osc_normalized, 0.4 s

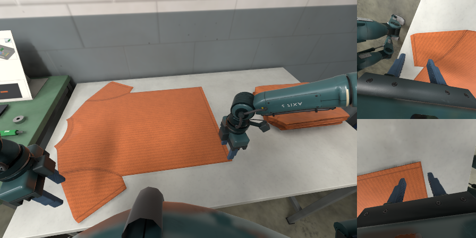R 423 -240 862, 0 0 -100, -100 0 0, 53. L 316 265 949, -2 -14 -99, 97 24 -6, 53. Base. Head -9 46. Camera 109 -12 1375, 69 -10 -72, -15 -99 0

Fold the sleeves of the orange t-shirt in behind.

[0.000, 0.000, 0.000, 0.000, 0.000, 0.000, 0.04, 0.039, -0.146, 0.019, 0.101, -0.026, -0.227, 0.04, 0.000, 0.000, 0.000, 0.000, 0.000]
